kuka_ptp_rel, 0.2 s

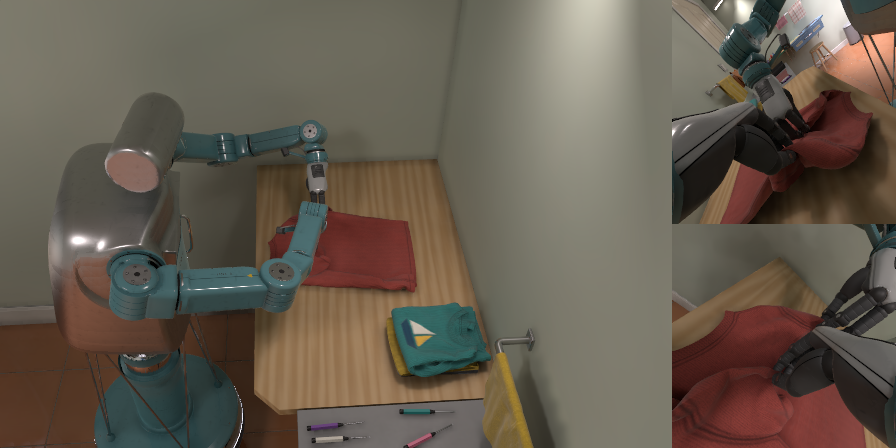R joints 85 -4 -93 68 80 -53 -8, 481 142 810, -1 -13 -99, 18 98 -12, 0, tips 16 42 123, 22 57 125, 4 57 124. L joints 46 39 -20 85 93 -91 -63, 504 239 863, -3 -22 -98, -9 97 -21, 0, tips 15 -40 123, 21 -55 125, 4 -56 123. Torso joints 244. Base. Camera 357 -1167 2220, 10 70 -71, 99 -13 2

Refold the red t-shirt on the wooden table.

R: PTP_REL {A1 -0.61, A2 0.95, A3 0.25, A4 0.75, A5 0.28, A6 2.02, A7 -0.52}
